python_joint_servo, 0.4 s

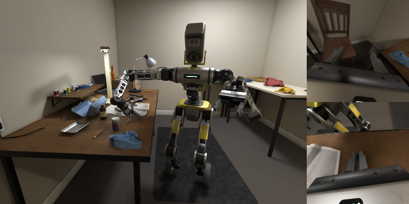R joints 90 68 -119 83 -40 86 -124, 337 -317 24, -44 62 -65, 82 57 -1, 9. L joints 25 36 -8 126 -146 72 17, 531 228 213, 89 -24 -39, -26 -97 0, 80. Torso joints 294. Base. Camera 1211 184 424, -88 -39 -28, -41 91 0
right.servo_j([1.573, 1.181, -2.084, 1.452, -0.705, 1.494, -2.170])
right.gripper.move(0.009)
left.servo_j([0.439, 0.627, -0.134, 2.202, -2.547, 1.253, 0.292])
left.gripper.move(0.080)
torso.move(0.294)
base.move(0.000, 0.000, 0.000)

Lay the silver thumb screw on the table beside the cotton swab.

right.servo_j([1.539, 1.157, -2.082, 1.426, -0.703, 1.483, -2.204])
right.gripper.move(0.022)
left.servo_j([0.440, 0.627, -0.135, 2.201, -2.547, 1.252, 0.291])
